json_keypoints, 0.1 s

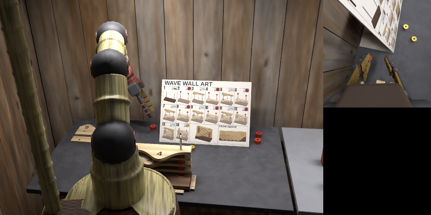R 759 -71 127, 1 -42 -91, -100 -6 2, 49. Camera -888 -145 1015, 88 1 -47, -2 -100 -4
{"arm": {"points": [758.2, -20.9, 235.8, 793.3, -69.2, 126.1, 724.6, -73.1, 127.5]}}

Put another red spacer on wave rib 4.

{"arm": {"points": [785.4, -25.8, 197.2, 822.7, -73.9, 88.1, 753.5, -78.4, 88.5]}}
